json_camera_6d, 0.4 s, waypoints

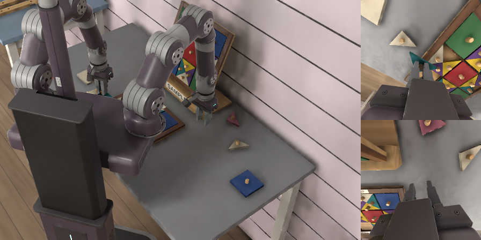R 91 -4 1896, -1 71 70, 72 49 -49, 32. L -327 -125 2014, -2 72 69, 90 31 -31, 13. Base. Camera 1389, 1 -72 -69
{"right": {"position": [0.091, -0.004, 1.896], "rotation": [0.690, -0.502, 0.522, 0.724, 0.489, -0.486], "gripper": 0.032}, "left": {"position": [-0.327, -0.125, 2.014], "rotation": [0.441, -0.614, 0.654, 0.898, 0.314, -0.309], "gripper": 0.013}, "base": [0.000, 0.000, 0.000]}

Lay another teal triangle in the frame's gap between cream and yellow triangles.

{"right": {"position": [0.177, 0.029, 1.864], "rotation": [0.767, -0.442, 0.466, 0.642, 0.540, -0.545], "gripper": 0.032}, "left": {"position": [-0.270, -0.116, 2.007], "rotation": [0.482, -0.600, 0.638, 0.876, 0.341, -0.342], "gripper": 0.000}, "base": [0.000, 0.000, 0.000]}
